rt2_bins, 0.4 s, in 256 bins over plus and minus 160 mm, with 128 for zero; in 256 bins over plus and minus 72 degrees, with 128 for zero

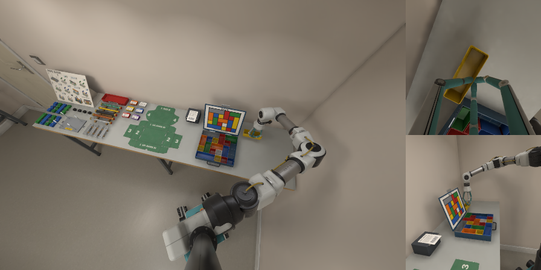R 388 -653 937, 0 0 -100, -76 66 0, 0, tips 0 -7 199, 4 4 199, -4 4 199. Base. Head -25 60. Camera 36 -43 1979, 45 -21 -87, -43 -90 -1

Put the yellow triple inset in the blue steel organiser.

0 90 159 139 125 130 177 230 128 128 128 129 126 128 128 128 128 128 128 128 128 128
